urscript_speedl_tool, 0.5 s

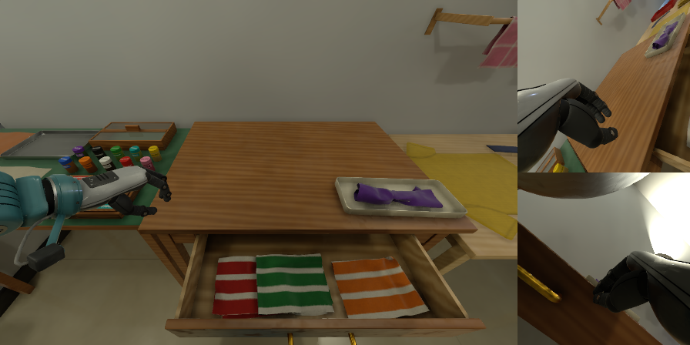R 260 523 33, -4 50 87, -2 -87 50, 0, tips 15 42 124, 21 51 125, 4 49 124. L -216 321 259, 20 94 28, -55 34 -76, 20, tips 15 -29 124, 21 -64 125, 4 -64 125. Base. Head 0 42. Camera 1307, 0 67 74, 100 0 0

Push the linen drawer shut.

speedl(in_tool([-0.004, -0.052, 0.050, 0.00, -0.08, 0.05]), a=5) # right
rq_move(255) # right
set_thumb([0.000, -0.004, 0.002]) # right
set_index([0.001, 0.003, 0.001]) # right
set_middle([0.000, 0.000, 0.000]) # right
speedl(in_tool([0.000, 0.000, 0.000, 0.00, 0.00, 0.00]), a=5) # left
rq_move(201) # left
set_thumb([0.000, 0.000, 0.000]) # left
set_index([0.000, 0.000, 0.000]) # left
set_middle([0.000, 0.000, 0.000]) # left
set_base([0.000, 0.000, 0.000])
set_head([0.00, 0.00])
